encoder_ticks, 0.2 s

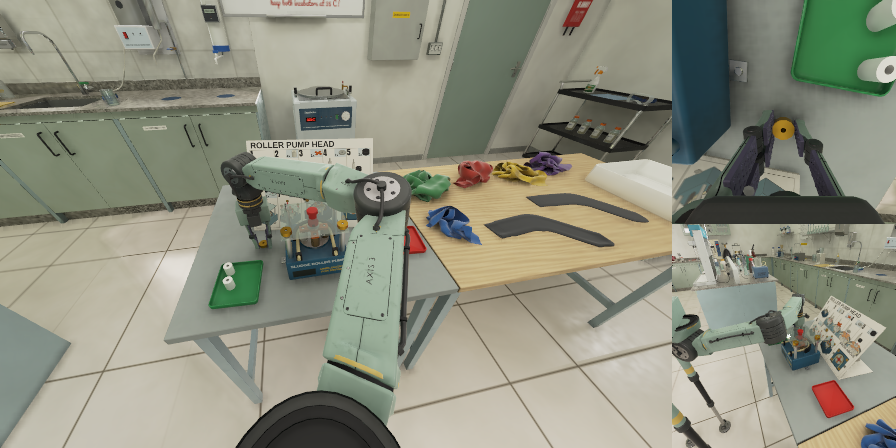R joints 31 105 -95 88 -75 86 48, 774 124 814, -1 0 -100, -13 99 0, 25. Torso joints 573. Base. Camera 240 -15 1312, 75 -13 -65, -18 -98 0
2405,3238,965,3047,1196,3023,2589,25,573,0,0,2048

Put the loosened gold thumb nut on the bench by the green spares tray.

2406,3230,956,3056,1183,3009,2595,41,573,0,0,2048
